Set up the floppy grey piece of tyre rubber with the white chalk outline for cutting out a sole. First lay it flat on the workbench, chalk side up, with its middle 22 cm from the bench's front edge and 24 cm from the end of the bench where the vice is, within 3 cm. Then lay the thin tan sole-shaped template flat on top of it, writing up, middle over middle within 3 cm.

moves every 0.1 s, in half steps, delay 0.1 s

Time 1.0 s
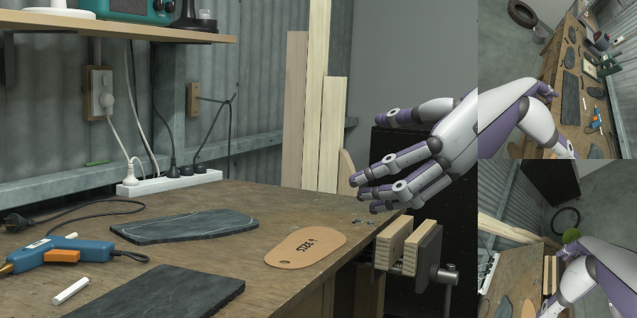C509 R629517524410541514539561569105t516488636i528615637m505616638r482616634 L540523428426533558534444575105t517512636i528385637m505384638r482384634

hold
Lt508496501i500496499m500499500
Lt540471501i501489495m500488499r500496499
Lt563438485i503473485m500473494r498484494
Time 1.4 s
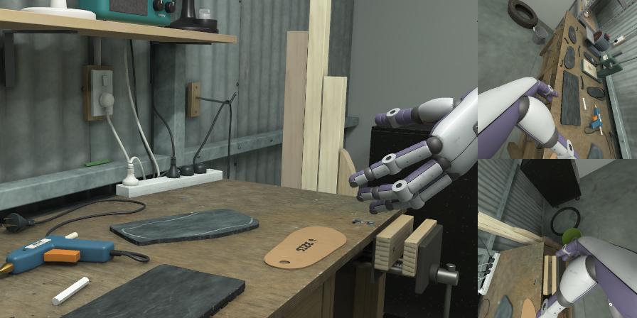C509 R629517524410541514539561569105t516488636i528615637m506616638r482616634 L540523428426533558534444575105t518511636i528384637m505384638r482384634

Lt555411463i504465476m500458482r497470485
Lt512404448i504469474m500460477r497470483
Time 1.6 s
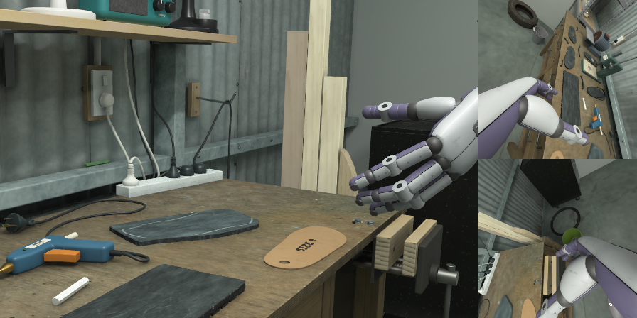C509 R629517524410541514539561569105t516488636i528615637m506616638r482616634 L540523428426533558534444575097t556486636i530373632m505372637r482379632

Lt482430457m500476484r498477484
Lt479465478i501496495m500490491r499487489
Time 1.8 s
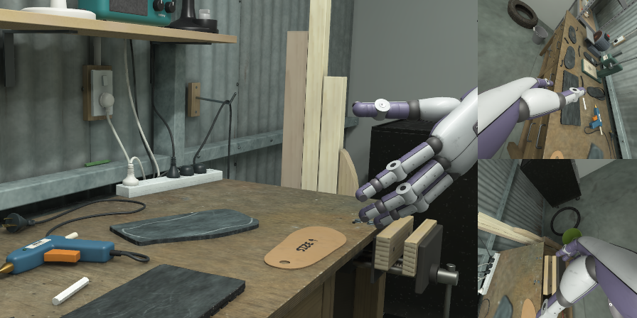C509 R629517524410541514539561569105t516488636i528615637m505616638r482616634 L540522428426533558534444575061t587423604i532349614m505342623r480356621

Lt489490494i499504504m500499498r499492492
Li498519515m500506505r500501500
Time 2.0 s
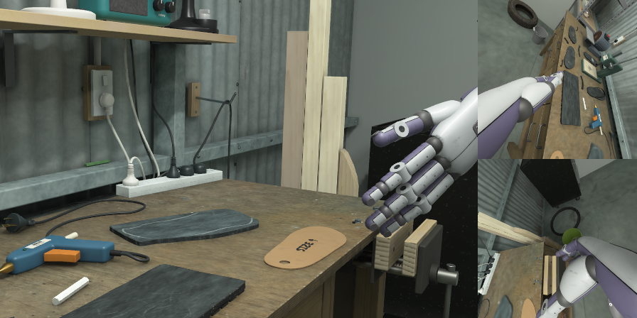C509 R629517524410541514539561569105t516488636i528615637m505616638r482616634 L540522428426533558534444575035t568390583i533343607m506333615r478346613

Lt502503503i496539518m500532518r502518513
Lt504505505i495548512m500551518r504542519
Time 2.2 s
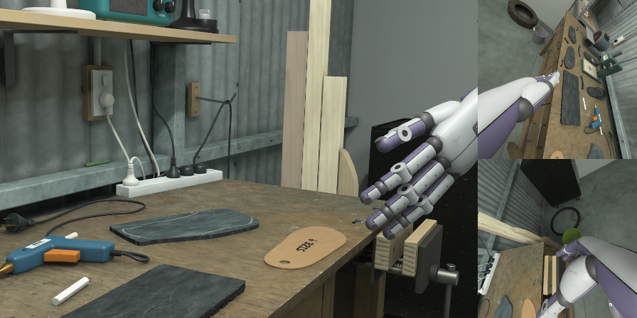C509 R629517524410541514539561569105t516488636i528615637m506616638r482616634 L540522428426533558534444575029t566388582i532349614m506335616r478344610

Lt505506505i496536505m500550511r504546512
Lm500532502r503536505
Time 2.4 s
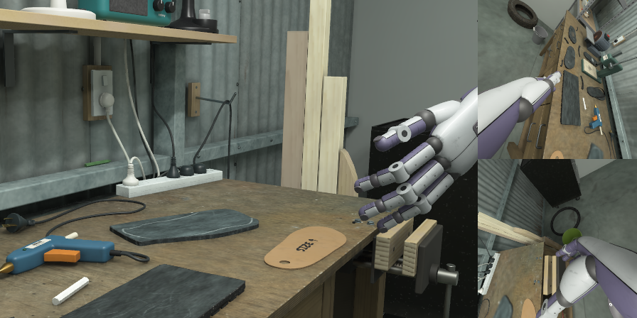C509 R629517524410541514539561569105t516488636i528615637m505616638r482616634 L540522428426533558534444575003t568391585i529380627m506362632r480362623

Lt502502501i499509499r502519501
Lt501501500m500507499r501512499
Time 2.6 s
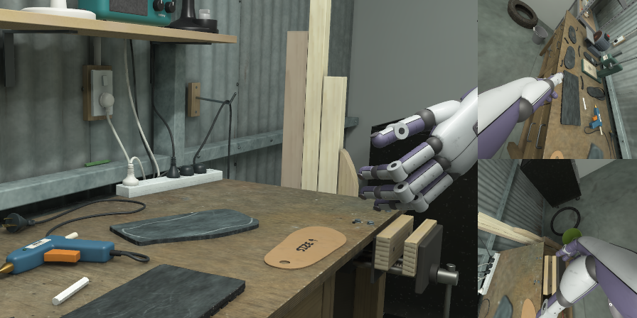C509 R629517524410541514539561569105t516488636i528615637m506616638r482616634 L540522428426533558534444575000t570394588i528397627m506390634r483392628

Lm500504499
L496502507496504502500
